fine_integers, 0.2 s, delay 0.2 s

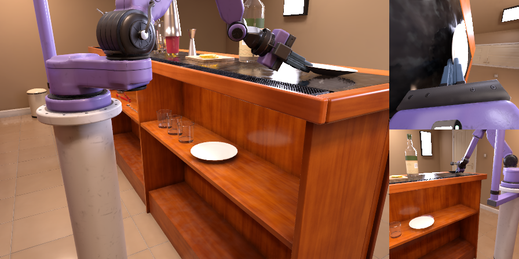R 572 -74 1027, 83 -32 -46, 43 -17 89, 3. Camera -70 -632 1126, 45 83 -32, 88 -48 -2
57152,-7351,102716,17652,11999,7360,263

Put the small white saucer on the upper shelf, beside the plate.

57125,-7340,104756,17321,11769,7555,2
